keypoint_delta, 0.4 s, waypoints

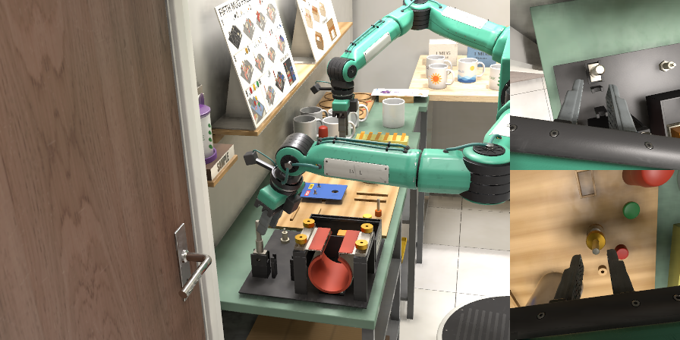R 231 735 1966, 1 100 0, 30 0 95, 30. L -20 697 1309, -33 91 26, 61 0 79, 29. Base. Camera 849, -3 39 92, 100 7 0

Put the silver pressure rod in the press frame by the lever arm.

R498533504499500499499501499 L501500501499499499499499499 B500500500
